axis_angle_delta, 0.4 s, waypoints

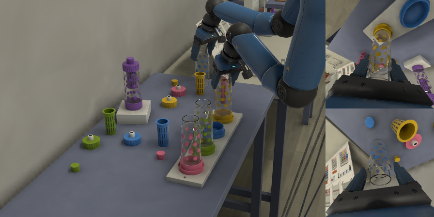R 606 -460 132, 31 -15 -94, 43 90 0, 77. L 423 -154 154, 32 -34 -89, 73 68 0, 56. Base. Camera 2 1284 793, 37 -82 -44, -92 -39 -4

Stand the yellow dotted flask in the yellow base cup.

right position: 0.1 0.0 -1.6; rotation: -0.42 -0.91 0.02 0.3
left position: 0.0 0.0 -0.1; gripper: 4.6
base: 0.0 0.0 0.0
